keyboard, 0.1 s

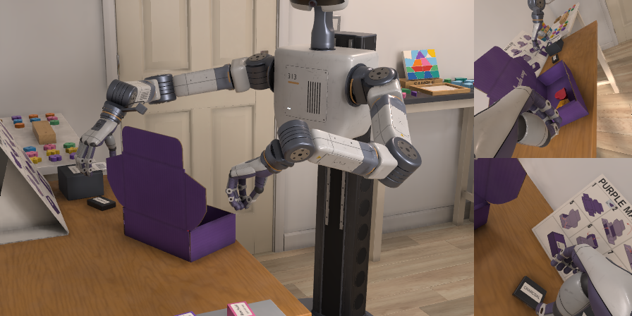R -383 557 1774, 0 100 0, -64 0 -77, 67, tips 15 6 124, 21 88 125, 4 88 125, -13 89 122, -27 91 109. L 20 540 1450, -15 98 9, 82 17 -54, 0, tips 14 -44 122, 22 -53 126, 4 -50 125, -13 -51 122, -27 -53 110. Base. Camera 1493, 0 28 96, 100 0 0

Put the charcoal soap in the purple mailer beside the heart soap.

R> a1 f19 w1 x1
